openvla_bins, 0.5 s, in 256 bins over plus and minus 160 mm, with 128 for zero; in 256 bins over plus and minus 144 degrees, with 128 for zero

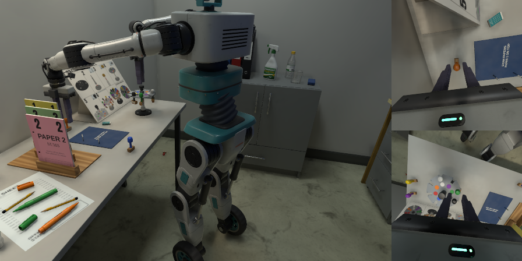R -288 -260 1299, -2 90 44, -11 44 -89, 32. L -621 -52 1184, -2 90 44, 97 13 -20, 38. Base. Camera 1313, 2 -90 -44

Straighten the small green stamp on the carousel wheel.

126 144 133 128 128 128 65 128 128 128 128 128 128 75 128 128 128
